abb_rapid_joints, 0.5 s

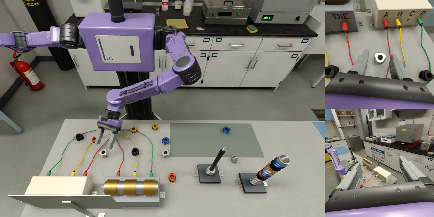R joints 140 106 75 89 -4 -90 147, 435 -501 1259, 65 76 -7, 76 -65 9, 94. L joints 98 17 61 112 9 72 83, 514 -43 876, 72 -25 -64, -34 -94 -1, 54. Torso joints 728. Base. Camera 877 216 1562, -64 0 -76, -2 100 1
T_ROB_R: MoveAbsJ [140.4,106.2,75.1,88.8,-4.3,-89.6,146.9], vmax, fine, tool0;
T_ROB_R: g_MoveTo 94.0;
T_ROB_L: MoveAbsJ [97.8,17.1,60.6,112.1,9.3,72.1,83.3], vmax, fine, tool0;
T_ROB_L: g_MoveTo 53.7;
Set_torso [728.5];
Set_base [0.0,0.0,0.0];

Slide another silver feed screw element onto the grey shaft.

T_ROB_R: MoveAbsJ [140.4,106.1,75.1,88.8,-4.2,-89.6,146.8], vmax, fine, tool0;
T_ROB_L: MoveAbsJ [96.2,15.7,60.5,109.8,8.8,70.9,83.5], vmax, fine, tool0;
Set_base [-0.2,0.0,0.0];
